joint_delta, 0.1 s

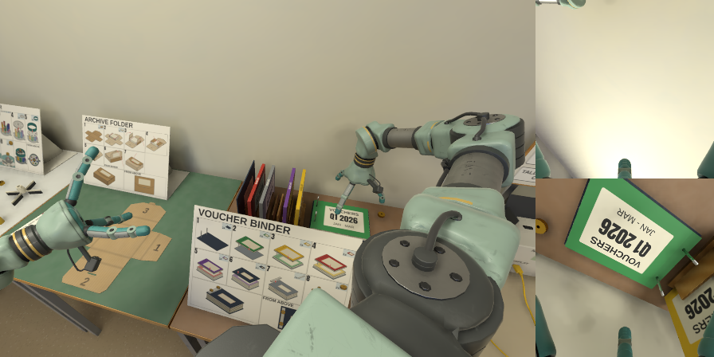R joints 78 97 -107 77 -102 73 110, 249 -705 134, 0 0 -100, 88 48 0, 142, tips 0 -97 138, 84 49 137, -84 49 137. L joints 74 19 -87 76 -18 44 38, 541 -148 363, -8 -100 -1, 50 -3 -87, 142, tips 0 109 127, 95 -55 129, -95 -55 129. Torso joints 480. Base. Head -49 40. Camera 81 -68 724, 50 -57 -65, -75 -66 0

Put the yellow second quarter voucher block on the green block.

R513508597550409629405500t500513508i489493508m512493508 L500500500499500501500500t500501500i500500500m500500500 B500500500
